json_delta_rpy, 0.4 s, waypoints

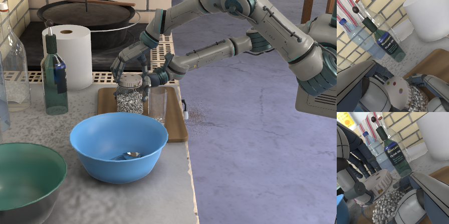R 664 150 76, -10 94 -34, 99 11 0, 85, tips 16 -2 123, 21 100 120, 4 97 123, -13 96 119, -28 93 102. L 666 151 147, -1 1 -100, -89 -46 0, 71, tips 17 -5 123, 21 -91 122, 3 -92 123, -12 -87 120, -28 -86 105. Camera -33 1489 792, 34 -82 -46, -92 -40 3

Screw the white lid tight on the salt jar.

{"right": {"position": {"x": 0.7, "y": -0.4, "z": -0.2}, "rotation": {"roll": -0.2, "pitch": 0.3, "yaw": 0.1}, "grip": 0.77, "thumb": {"thumb_x": 3.1, "thumb_y": 54.7, "thumb_z": -11.1}, "index": {"index_x": 0.0, "index_y": -26.3, "index_z": 3.1}, "middle": {"middle_x": 0.3, "middle_y": -17.4, "middle_z": -0.3}, "ring": {"ring_x": 0.2, "ring_y": -7.3, "ring_z": 1.0}, "little": {"little_x": 0.0, "little_y": 0.1, "little_z": 0.0}}, "left": {"position": {"x": -3.3, "y": -0.1, "z": -5.3}, "rotation": {"roll": -0.6, "pitch": 0.6, "yaw": -42.3}, "grip": 0.62, "thumb": {"thumb_x": 1.0, "thumb_y": -52.0, "thumb_z": -17.0}, "index": {"index_x": -1.1, "index_y": 29.5, "index_z": -1.0}, "middle": {"middle_x": 1.0, "middle_y": 18.2, "middle_z": -2.0}, "ring": {"ring_x": 0.3, "ring_y": 5.1, "ring_z": 0.0}, "little": {"little_x": 0.0, "little_y": 0.0, "little_z": 0.3}}}
